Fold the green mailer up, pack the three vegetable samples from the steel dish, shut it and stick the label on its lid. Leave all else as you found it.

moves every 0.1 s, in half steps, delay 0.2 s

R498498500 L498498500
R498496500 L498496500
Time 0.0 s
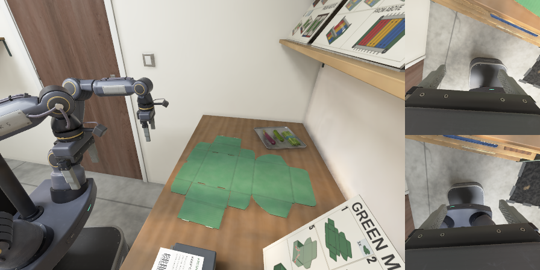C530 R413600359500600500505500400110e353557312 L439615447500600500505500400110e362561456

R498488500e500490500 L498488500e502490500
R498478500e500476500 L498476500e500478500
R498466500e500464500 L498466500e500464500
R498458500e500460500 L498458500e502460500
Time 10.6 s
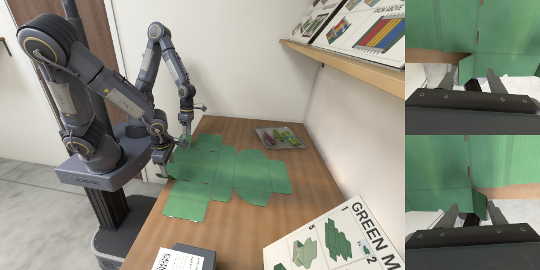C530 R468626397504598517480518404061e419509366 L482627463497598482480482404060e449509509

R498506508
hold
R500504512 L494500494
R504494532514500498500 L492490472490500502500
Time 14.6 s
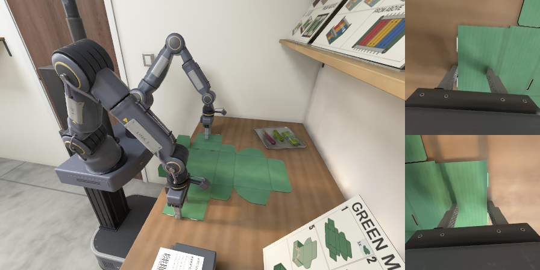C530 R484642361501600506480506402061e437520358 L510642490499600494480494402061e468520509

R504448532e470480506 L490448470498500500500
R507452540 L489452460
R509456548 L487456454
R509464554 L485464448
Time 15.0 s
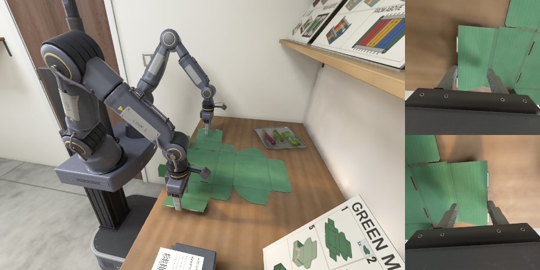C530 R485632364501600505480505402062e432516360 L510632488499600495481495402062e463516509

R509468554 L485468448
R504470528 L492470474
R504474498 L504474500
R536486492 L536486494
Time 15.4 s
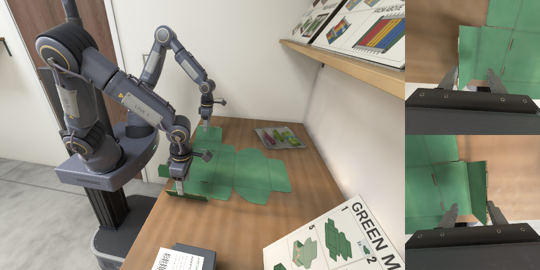C530 R486624372501600505480505402060e428513364 L508624479499600495480495402060e457512507

R574504503 L568504469
R598518511 L585518453
R596520511 L585520449
R590524515 L575526449
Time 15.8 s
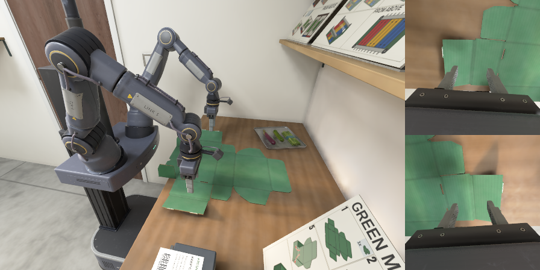C530 R497623372501600507480507402060e433515364 L518623476499600493480493402060e461514506

R576536517 L561536453
R554560521 L543558459
R534576524 L524574464
R516570518 L508570478
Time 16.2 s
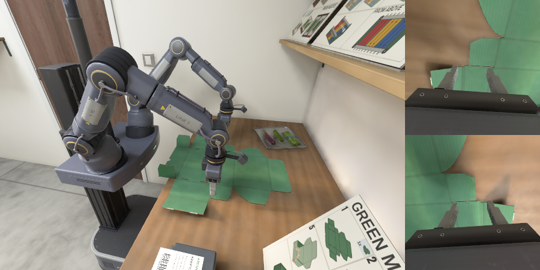C530 R515630375501600507480507402060e449525366 L533630466498600493480493402060e475524497

R504548510 L502548490
R498522502 L498522500
hold
hold
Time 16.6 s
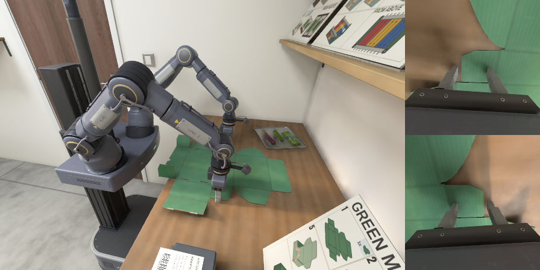C530 R519642378501600507480507402060e458533368 L536642461499600493480493402060e483532492

R500502510 L494502490
R502496520 L492498480
R502482522 L492482478
R500466514 L494466486
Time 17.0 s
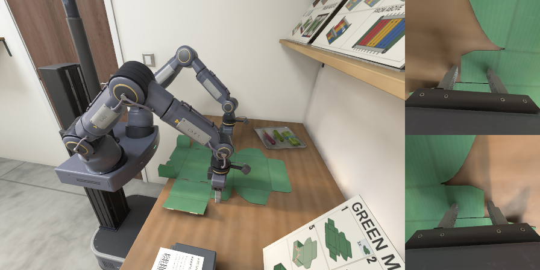C530 R519642379501600506480506402060e458533368 L536642461499600494480494402060e483532491

R500452522508500498500 L492452480492500500500
R502446528514500496500 L490448472486502502500
R507446540518500496500 L489446460482502504500
R509450550520498496500 L487450450478500504500
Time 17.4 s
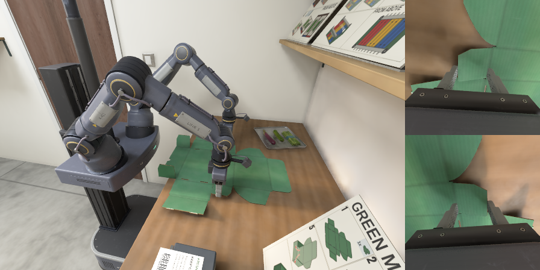C530 R519635381501600508480508402062e456531369 L535636459499600492481492402062e481529491

R511456562526498494500 L485456438474500504500
R511468568528498494500 L483468432474502506500
R513482574528498494500 L483484426472502506500
R513498576528500496500 L481498424470500506500
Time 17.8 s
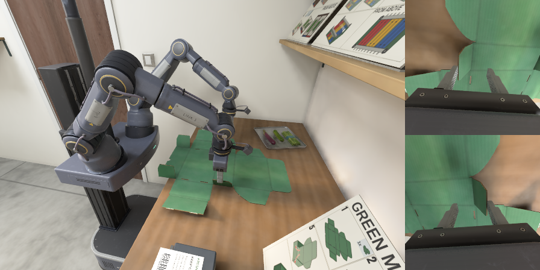C530 R521624389505598521480521404061e452527367 L533625450497598480481479404061e478526494

R513516572526500496500 L483516430472500506500
R511532562524500496500 L485532438476500506500e528532510
R504552536516500496500 L490554464484500504500e532538510
R500554518510500496500 L494556484490502500500
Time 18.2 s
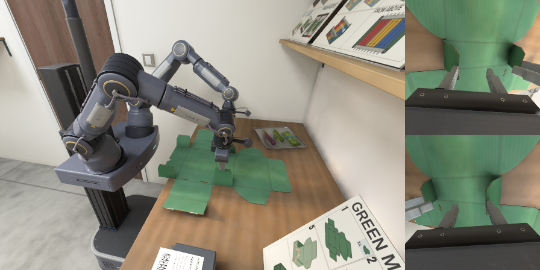C530 R524624404507593537481537409060e453529366 L530624435493593463482462409060e479528495

R496554504506500498500 L496554498
R496544500 L498542502498500500500
R498526498 L498524502
R498502496498500500500 L498502506
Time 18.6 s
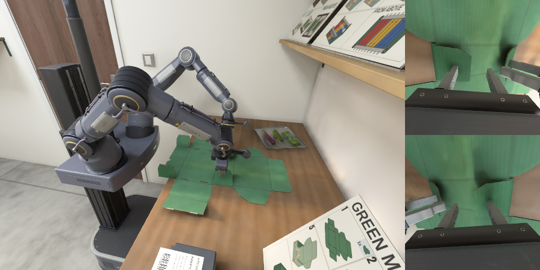C530 R525635408509590543482544412060e458536364 L530635431491590458482457412060e485535496

R494464478490500502500 L502468520508500498500
R487426454480500504500 L507436540518500496500
R481412440470500504500 L507420552524500494500
R473426436464494506500 L507430558528502494500
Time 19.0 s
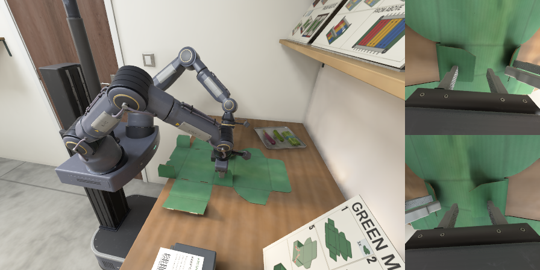C530 R524632405508592539482540410060e458535364 L530633434492592461482460410060e485535496

R453452455466464502500 L495450548528516492500
R432474479472430496500 L476470528526536490500
R416488499476410494500 L454486507522554488500
R412492507480408494500 L442498491518564488500
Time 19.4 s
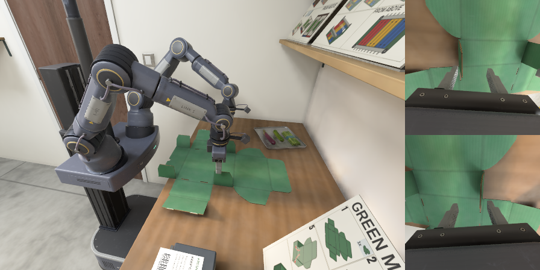C530 R517620394502598518498518402060e449524369 L530620445495598479472479406060e476525495

R408496511480406494500 L436504485518570490500
R404498513482406496500 L440508483516572490500
R390498523490402498500 L444518481512574492500
R378500530496400500500 L446528477508578494500
